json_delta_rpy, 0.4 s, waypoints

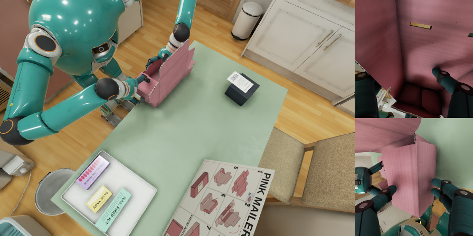R 452 -94 70, 3 66 -75, -3 -75 -66, 72, tips 0 -45 145, 12 44 147, -12 44 147. L 434 39 30, -21 -48 -85, 97 -1 -24, 79, tips 0 47 145, 12 -48 146, -12 -50 146. Base. Camera 764 -424 717, -15 41 -90, 84 53 10

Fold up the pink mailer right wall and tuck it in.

{"right": {"position": {"x": 1.2, "y": 4.3, "z": -7.6}, "rotation": {"roll": -7.4, "pitch": 0.4, "yaw": 0.0}, "grip": 0.56, "thumb": {"thumb_x": 0.0, "thumb_y": 2.3, "thumb_z": 0.0}, "index": {"index_x": 0.0, "index_y": 0.2, "index_z": -0.3}, "middle": {"middle_x": 0.0, "middle_y": 0.3, "middle_z": 0.0}}, "left": {"position": {"x": -1.8, "y": 0.9, "z": -8.5}, "rotation": {"roll": 0.1, "pitch": 1.8, "yaw": -0.1}, "grip": 0.64, "thumb": {"thumb_x": 0.0, "thumb_y": 3.8, "thumb_z": 0.5}, "index": {"index_x": 0.0, "index_y": -0.4, "index_z": -0.1}, "middle": {"middle_x": 0.0, "middle_y": 1.3, "middle_z": 0.0}}, "base": {"forward": 0.4, "left": -0.1, "turn_left": 0.0}}
